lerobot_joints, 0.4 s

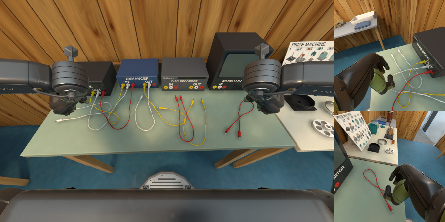R joints 122 58 -119 134 -106 112 -3, 387 -341 981, 40 -8 -91, -19 -98 0, 7, tips 18 31 107, 18 63 108, 6 43 75, -10 40 66, -22 39 60. L joints 133 55 -133 135 -103 104 -2, 385 337 979, 39 7 -92, 19 -98 0, 7, tips 17 -31 106, 18 -63 108, 6 -44 74, -10 -40 66, -22 -39 60. Torso joints 368. Base. Head 0 54. Camera 96 -5 1327, 59 0 -81, 0 -100 0
{"right_j1.pos": 122.1, "right_j2.pos": 58.4, "right_j3.pos": -119.5, "right_j4.pos": 134.0, "right_j5.pos": -105.6, "right_j6.pos": 112.4, "right_j7.pos": -2.9, "right_grip.pos": 7, "right_thumb_x.pos": 17.6, "right_thumb_y.pos": 31.5, "right_thumb_z.pos": 106.6, "right_index_x.pos": 17.8, "right_index_y.pos": 63.0, "right_index_z.pos": 108.1, "right_middle_x.pos": 6.3, "right_middle_y.pos": 43.5, "right_middle_z.pos": 74.5, "right_ring_x.pos": -10.0, "right_ring_y.pos": 40.2, "right_ring_z.pos": 65.8, "right_little_x.pos": -21.5, "right_little_y.pos": 38.9, "right_little_z.pos": 59.8, "left_j1.pos": 132.9, "left_j2.pos": 55.3, "left_j3.pos": -133.2, "left_j4.pos": 134.5, "left_j5.pos": -103.5, "left_j6.pos": 104.1, "left_j7.pos": -1.8, "left_grip.pos": 7, "left_thumb_x.pos": 17.4, "left_thumb_y.pos": -31.1, "left_thumb_z.pos": 106.5, "left_index_x.pos": 17.7, "left_index_y.pos": -62.5, "left_index_z.pos": 108.3, "left_middle_x.pos": 6.3, "left_middle_y.pos": -43.6, "left_middle_z.pos": 74.0, "left_ring_x.pos": -9.6, "left_ring_y.pos": -39.9, "left_ring_z.pos": 66.3, "left_little_x.pos": -21.7, "left_little_y.pos": -39.4, "left_little_z.pos": 59.7, "t1.pos": 367.6, "forward.pos": 0.0, "left.pos": 0.0, "turn_left.pos": 0.0, "pan.pos": 0.0, "tilt.pos": 53.9}

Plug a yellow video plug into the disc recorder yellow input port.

{"right_j1.pos": 122.0, "right_j2.pos": 59.1, "right_j3.pos": -119.8, "right_j4.pos": 133.8, "right_j5.pos": -106.3, "right_j6.pos": 112.1, "right_j7.pos": -3.6, "right_grip.pos": 7, "right_thumb_x.pos": 17.7, "right_thumb_y.pos": 31.6, "right_thumb_z.pos": 106.6, "right_index_x.pos": 17.8, "right_index_y.pos": 62.8, "right_index_z.pos": 108.0, "right_middle_x.pos": 6.3, "right_middle_y.pos": 43.6, "right_middle_z.pos": 74.8, "right_ring_x.pos": -10.0, "right_ring_y.pos": 40.3, "right_ring_z.pos": 65.4, "right_little_x.pos": -20.8, "right_little_y.pos": 39.2, "right_little_z.pos": 59.0, "left_j1.pos": 132.8, "left_j2.pos": 54.5, "left_j3.pos": -132.8, "left_j4.pos": 134.4, "left_j5.pos": -102.9, "left_j6.pos": 104.2, "left_j7.pos": -1.4, "left_grip.pos": 7, "left_thumb_x.pos": 17.3, "left_thumb_y.pos": -31.6, "left_thumb_z.pos": 106.5, "left_index_x.pos": 17.9, "left_index_y.pos": -62.8, "left_index_z.pos": 107.5, "left_middle_x.pos": 6.3, "left_middle_y.pos": -43.9, "left_middle_z.pos": 73.8, "left_ring_x.pos": -9.6, "left_ring_y.pos": -39.8, "left_ring_z.pos": 66.3, "left_little_x.pos": -21.5, "left_little_y.pos": -39.4, "left_little_z.pos": 59.8, "t1.pos": 367.6, "forward.pos": -21.7, "left.pos": 104.2, "turn_left.pos": -0.1, "pan.pos": -0.1, "tilt.pos": 53.9}
